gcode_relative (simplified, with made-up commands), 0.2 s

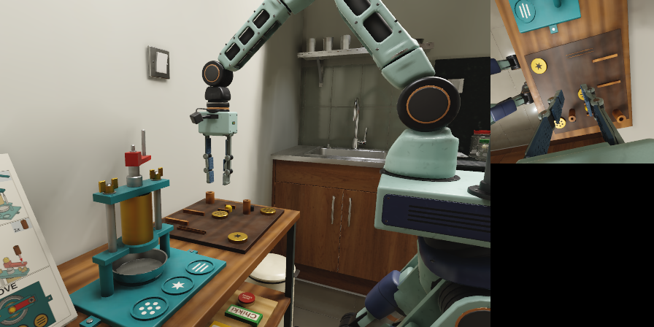R 523 23 160, 0 0 -100, 100 7 0, 40. Base. Camera 78 727 339, 45 -88 -17, -89 -46 1

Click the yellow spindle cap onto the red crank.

G91 G1 X12.3 Y-38.9 Z-23.5 A-0.3 B0.1 C-3.4 S39.5
